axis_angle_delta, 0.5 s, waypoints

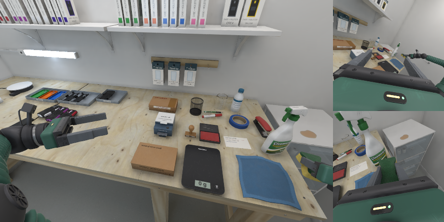R 589 -334 1038, 82 0 -58, 0 -100 0, 45. L 346 363 1186, 73 -68 -7, -65 -72 25, 110. Base. Head 23 36. Camera 112 35 1488, 74 32 -59, 40 -92 0

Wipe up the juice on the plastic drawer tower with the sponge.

right position: 0.0 0.0 0.0; rotation: -0.93 -0.21 0.30 0.1; gripper: 4.3
left position: 0.0 0.0 0.0
base: 5.6 -15.1 1.8
